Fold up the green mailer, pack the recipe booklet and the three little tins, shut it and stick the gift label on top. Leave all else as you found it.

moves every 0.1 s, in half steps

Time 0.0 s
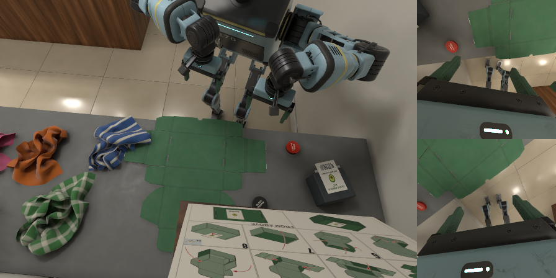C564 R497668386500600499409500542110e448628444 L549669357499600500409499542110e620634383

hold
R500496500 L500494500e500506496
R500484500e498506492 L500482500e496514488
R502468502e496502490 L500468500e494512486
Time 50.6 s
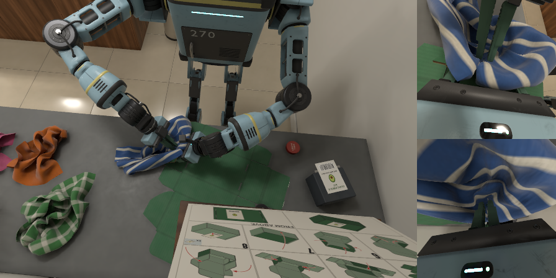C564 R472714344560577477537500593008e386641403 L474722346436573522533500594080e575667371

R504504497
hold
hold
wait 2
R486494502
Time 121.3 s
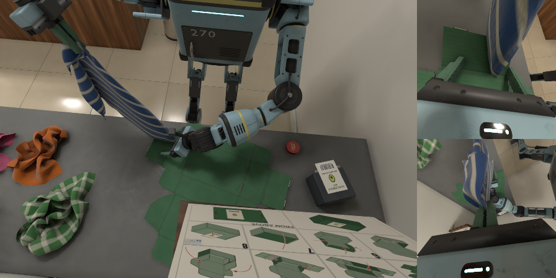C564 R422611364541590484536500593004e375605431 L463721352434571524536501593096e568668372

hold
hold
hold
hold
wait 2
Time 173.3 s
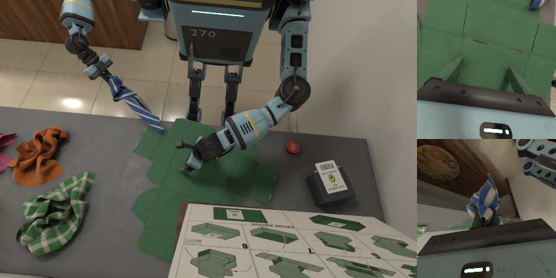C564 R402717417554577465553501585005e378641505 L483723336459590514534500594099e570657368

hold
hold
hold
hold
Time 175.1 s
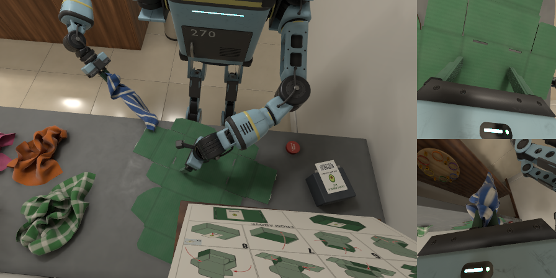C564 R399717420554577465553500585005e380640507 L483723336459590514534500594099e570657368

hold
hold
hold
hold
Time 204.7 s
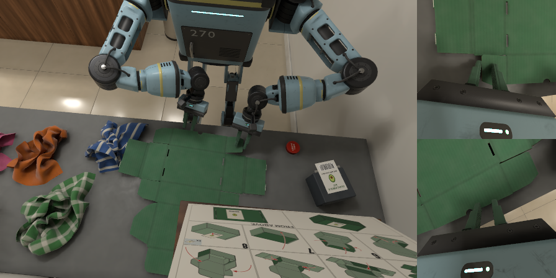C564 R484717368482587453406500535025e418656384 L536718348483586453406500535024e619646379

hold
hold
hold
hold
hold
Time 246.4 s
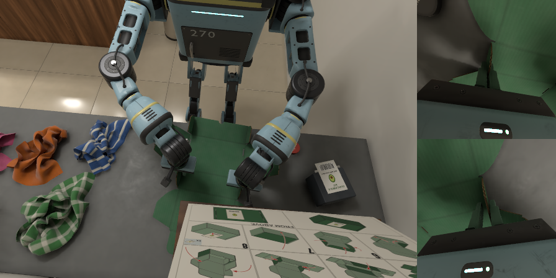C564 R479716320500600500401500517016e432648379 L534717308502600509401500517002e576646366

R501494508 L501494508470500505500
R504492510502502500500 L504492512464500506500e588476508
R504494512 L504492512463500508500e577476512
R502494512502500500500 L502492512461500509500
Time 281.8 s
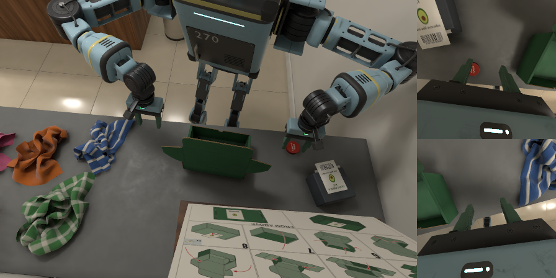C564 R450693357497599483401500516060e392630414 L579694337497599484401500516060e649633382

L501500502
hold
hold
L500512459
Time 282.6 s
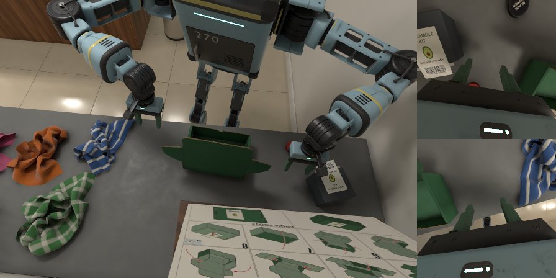C564 R450693357497599483401499516060e392630414 L581699315497598480401500515069e644633374

L525510400487496501540
L526504398486496502534e478496475
L526500398487496501500
L526498398487496501500
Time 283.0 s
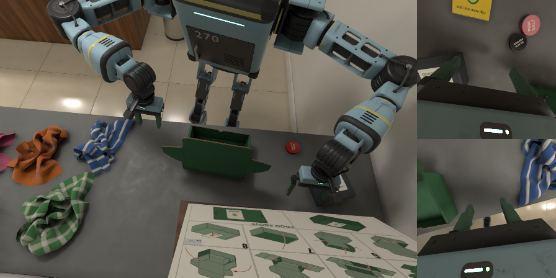C564 R450693357497599483401499516060e392630414 L587700294497596472401500511110e638633368

L526506399487496501500
L526534399486494502500
L526562399486494502500
L526560399487496501500e442528455
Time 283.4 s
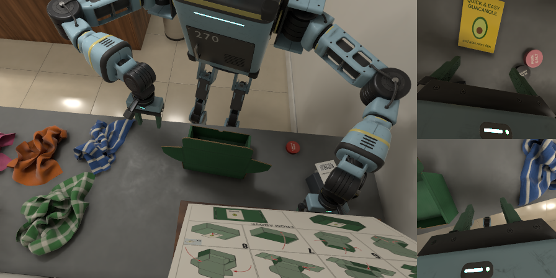C564 R450693357497599483401499516060e392630414 L592709272497593464400500508110e630637360

L525540400489498500500e435524454
L523524412491498499500
L520524430
L510510458
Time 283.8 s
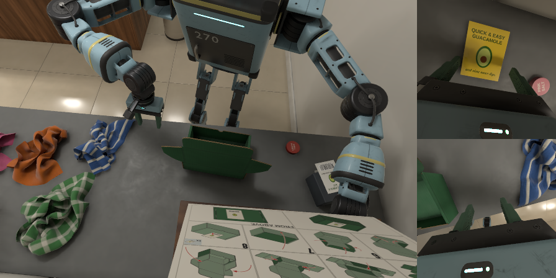C564 R450693357497599483401499516060e392630414 L597714255497591460400500507110e615643351

L503504486
hold
hold
hold
hold
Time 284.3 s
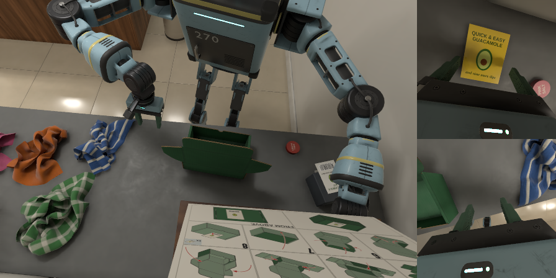C564 R450693357497599483401500516060e392630414 L597714255498591459400500507110e613644350

L498510486498500486500
L496520476494502472500
L492532482495502478500
L501536491
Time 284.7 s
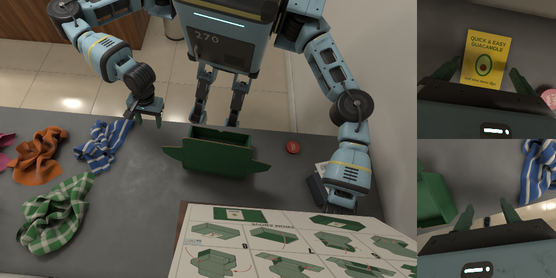C564 R450693357497599483401500516060e392630414 L596718251509590457401513507110e606646348

L512526497
L517510499501500502500
L515510500502500514500
L508516499502500525500
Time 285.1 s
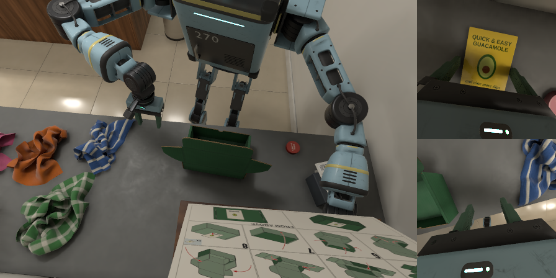C564 R450693357497599483401500516060e392630414 L598722251505590457401509507110e605649348

L504512498501500522500
hold
hold
L499500498501500497487
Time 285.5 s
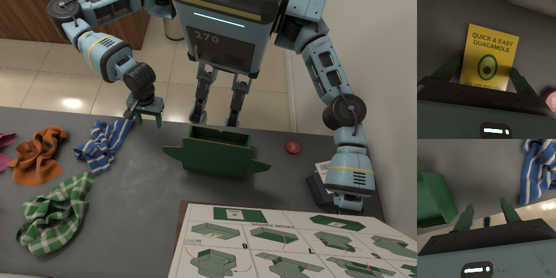C564 R450693357497599483401500516060e392630414 L599723251496591458400499507110e605652348

hold
hold
L500502500
L500498500
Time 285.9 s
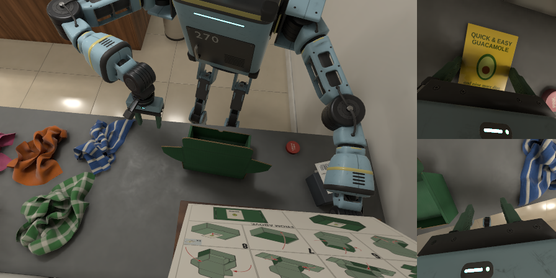C564 R450693357497599483401500516060e392630414 L599723251497591458400500507104e604652348

L498480505
L496458511
L496450517e548458514
L496458521
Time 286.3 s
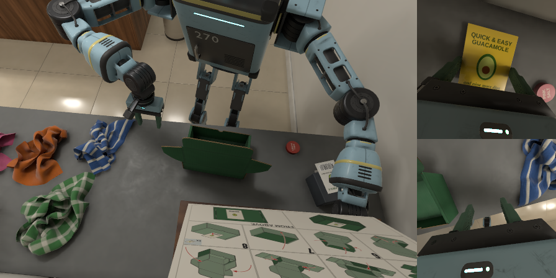C564 R450692357497599483401500516060e392630414 L598715253497591458400501507104e611646350

L497476514
hold
hold
hold
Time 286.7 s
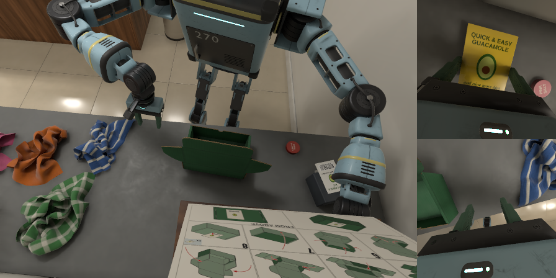C564 R450693357497599483401500516060e392630414 L598714255497591458400500508104e614644351

L493488529
L487476560
L484462579
L480444589501502502500
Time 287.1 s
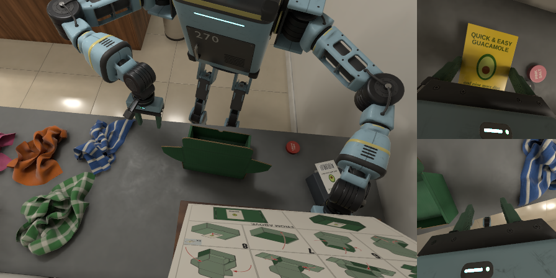C564 R450693357497599483401500516060e392630414 L595708267497591458400500508104e626639357

L475432598
L475452604502502499500e560474555
L474482607502504499500e550486550
L475498609e542496547
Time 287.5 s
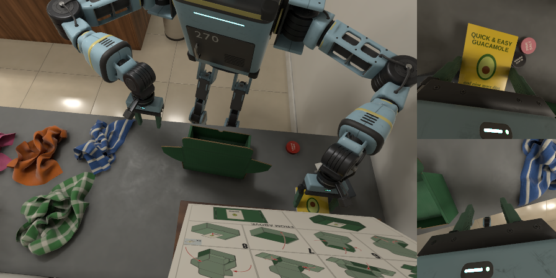C564 R450693357497599483401500516060e392630414 L590700289496591458400501510104e639634369

L475502609503502501500
L474500607503502501500
L474500607
L472492608502502499500
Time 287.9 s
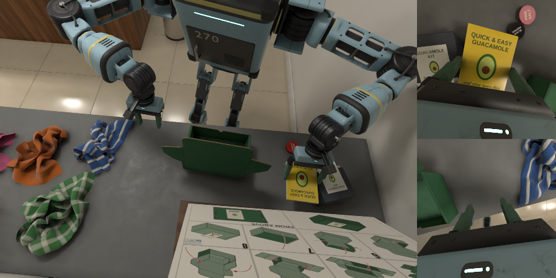C564 R450693357497599483401500516060e392630414 L584699312496591459401500511104e647634379

L466486604502504499500
L450486591
L430488576
L408494555503502501500e457494436
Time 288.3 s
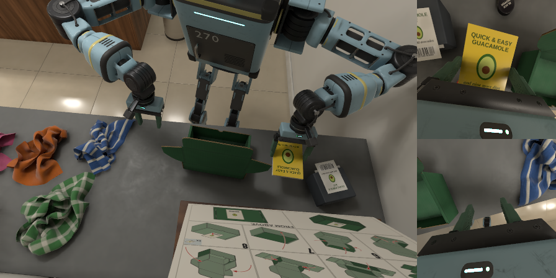C564 R450693357497599483401499516060e392630414 L572697331495591460401500512104e648635380

L398498535
L393498524502504499500
L391500521
L391500519e396494414
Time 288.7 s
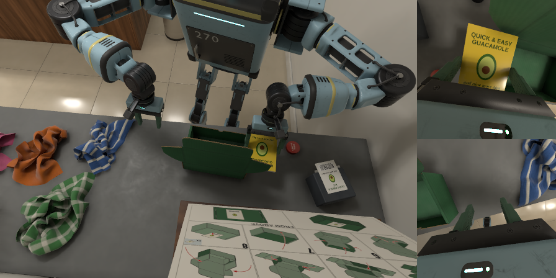C564 R450693357497599483401499516060e392630414 L549697336495592461401500514104e631634361

L391498519500502500500
L392496516
L392502516
L393514515e384510458
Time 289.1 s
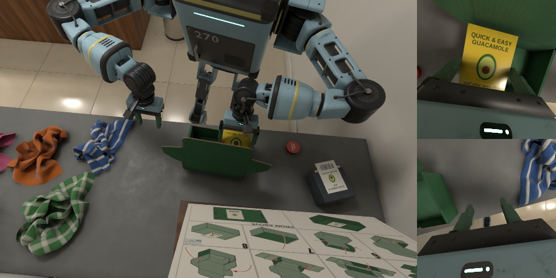C564 R450693357497599483401499516060e392630414 L525697340495592461401501515104e606634347

L405532512e396518471
L434564509e426538486
L466590506e457554497
L486592504e479552502
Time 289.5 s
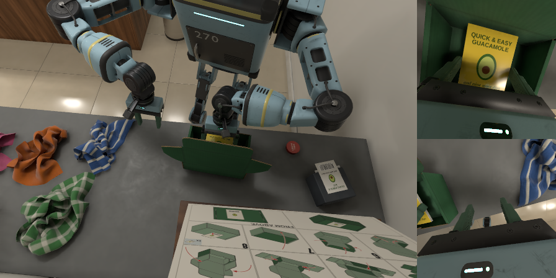C564 R450693357497599483401500516060e392630414 L512712342495592461401501515104e589642343

L496580502e491546504
L499556494e497530503
L501538491500500500510
L499518494
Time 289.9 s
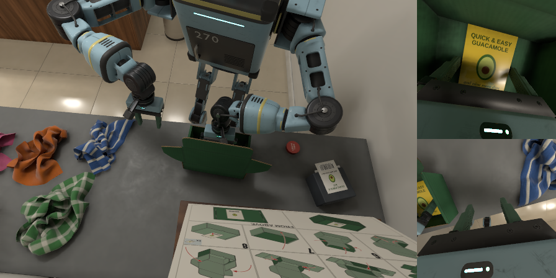C564 R450693357497599483401500516060e392630414 L512723341495592461401500515110e587649344

L501504497
hold
hold
hold
L500464500
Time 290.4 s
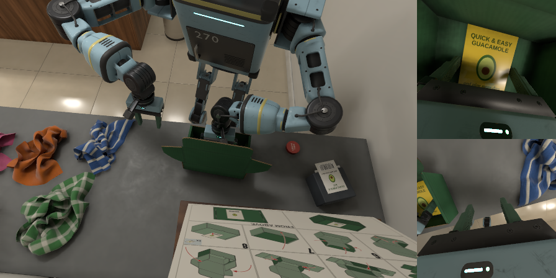C564 R450693357497599483401500516060e392630414 L512723341494592461401500515110e587649344

L500428500
L500412500501496502500e508450494
L505416502503488501468e505450496
L523420503504476500500
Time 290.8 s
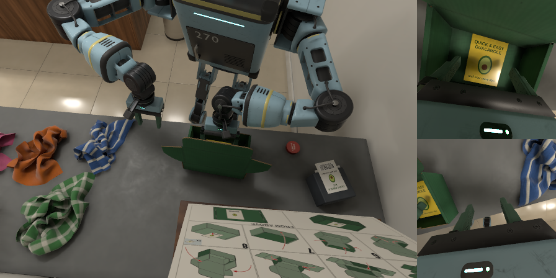C564 R450693357497599483401500516060e392630414 L513706341495592462401499511102e589640343

L541432504505468502500
L563456510505464502500
L579480512507464501500
L586500513507464501500e571498519
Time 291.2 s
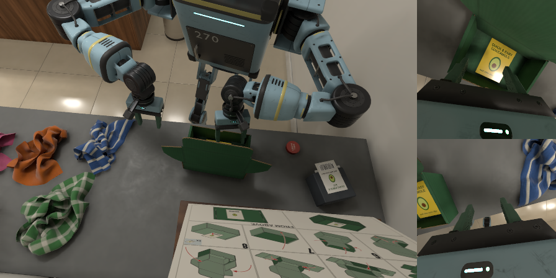C564 R450693357497599483401500516060e392630414 L525696343503594466401498486078e599636344

L587512515507464501500e573502523
L587516515505464502500e574506529
L587518515505464502500
L587516515507464501500
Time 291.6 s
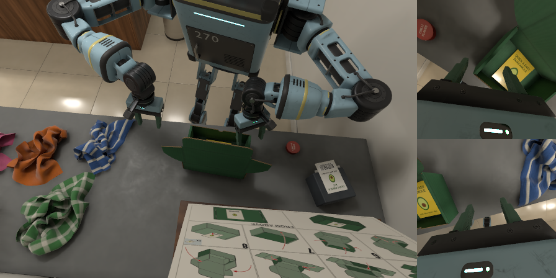C564 R450692357497599483401500516060e392630414 L544699346509595472408497460078e615637351

L585516516508464503500
L585514516506464504500
L585516516505464502500
L585516516507464501500
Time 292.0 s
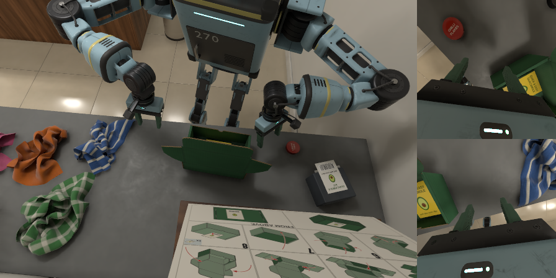C564 R450693357497599483401500516060e392630414 L563702349514597480423498437078e632639362

L584516514507466501500
L584518514504474500500
L582520513503482501500
L573518512
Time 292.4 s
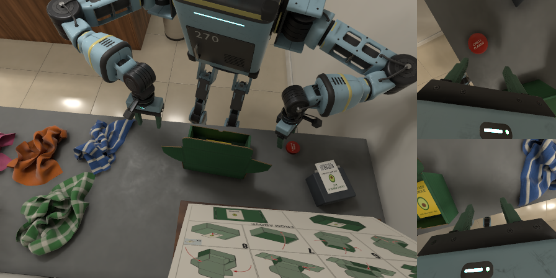C564 R450693357497599483401500516060e392630414 L581706352516598486437499422078e646638378

L559514510502498499500
L533508505
hold
hold
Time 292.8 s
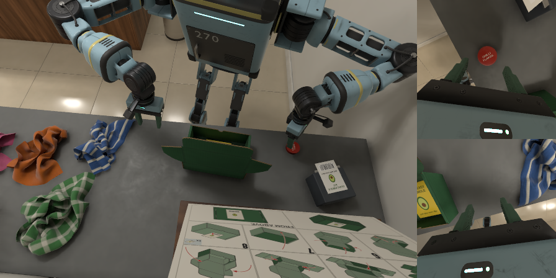C564 R450693357497599483401500516060e392630414 L589708353516598487438500422078e651637386

L499500498
L501506497
L503536492
L506568489
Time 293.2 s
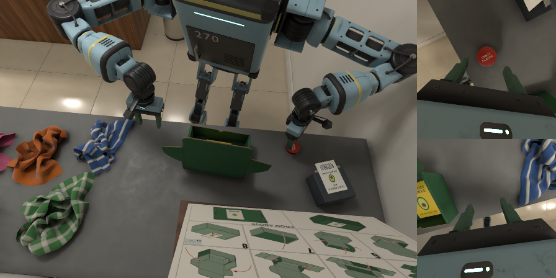C564 R450693357497599483401500516060e392630414 L589711352516598487438500422078e650638385

L509572490
L508556492
L505532496
hold
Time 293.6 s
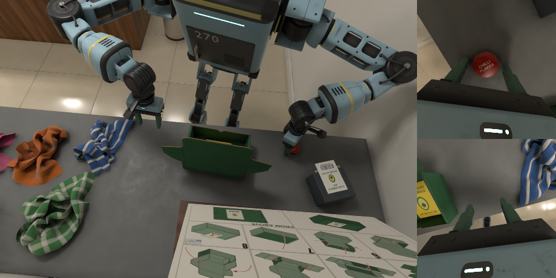C564 R450693357497599483401499516060e392630414 L591724351517598487438500422078e649641383

hold
L500498500500500500470
hold
hold
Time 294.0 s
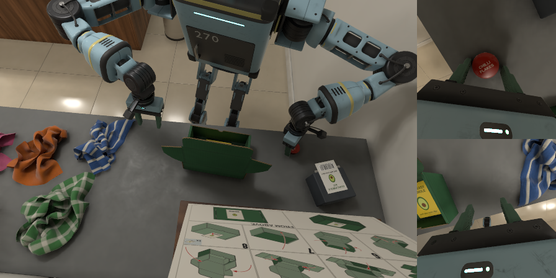C564 R450693357497599483401500516060e392630414 L591724351517598487438500422060e649641383

hold
hold
hold
L498496501
L497478503
